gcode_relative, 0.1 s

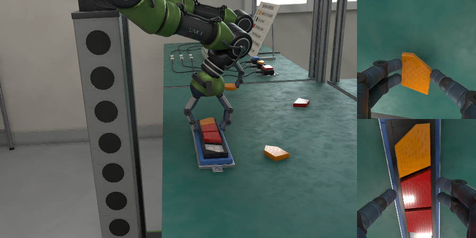R 157 -133 50, 3 2 -100, 100 1 3, 56, tips 0 -37 145, 12 36 147, -12 36 146. L 282 297 48, 15 5 -99, -99 8 -14, 38, tips 0 27 145, 12 -28 146, -12 -28 146. Base. Camera 56 -1111 420, 2 94 -34, 100 -3 -5

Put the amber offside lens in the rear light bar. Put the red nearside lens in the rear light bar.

T1 G91 G1 X-0.3 Y-0.7 Z4.8 A0.0 B0.0 C0.0 S57.3
T2 G91 G1 X0.0 Y0.0 Z0.0 A0.0 B0.0 C0.0 S22.8
